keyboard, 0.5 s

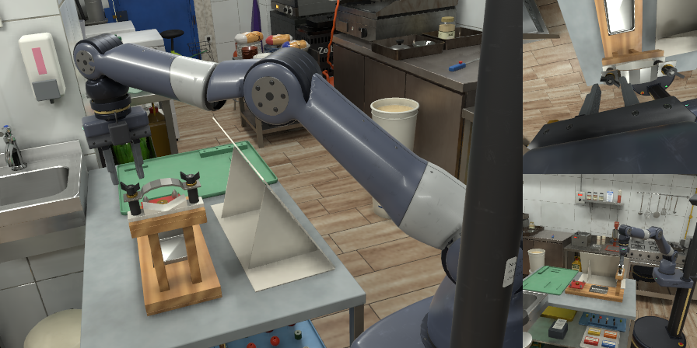R -288 388 846, 0 100 0, 92 0 40, 37. Base. Camera 1556, -4 43 90, 100 8 0

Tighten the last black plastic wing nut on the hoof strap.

> q60
